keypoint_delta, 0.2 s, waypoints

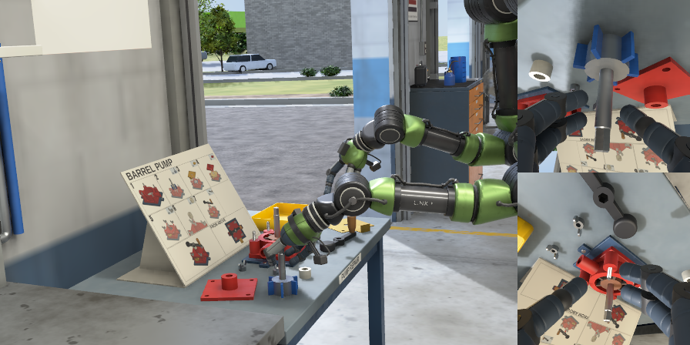R 170 402 1728, -51 86 -4, 36 17 -92, 30, tips 0 -24 145, 12 23 147, -12 23 146. L 26 466 1416, -36 70 61, -86 0 -51, 30, tips 0 24 145, 12 -23 146, -12 -23 146. Camera 546, -1 19 98, 100 6 0

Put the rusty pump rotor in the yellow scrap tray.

R450501492482488467478478474t500500500i500500500m500500500 L500498501497503496505503501t500500500i500500500m500500500
